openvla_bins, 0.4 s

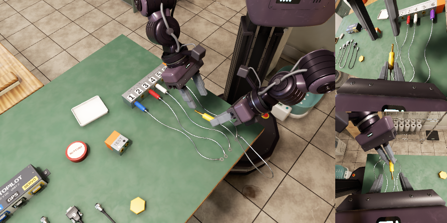R 83 -39 700, 46 74 49, -60 67 -45, 46. L 141 26 720, -65 38 65, 55 -35 76, 14. Camera 757, -4 -55 -83

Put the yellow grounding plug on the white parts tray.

132 136 133 128 128 128 106 128 128 128 128 128 128 1
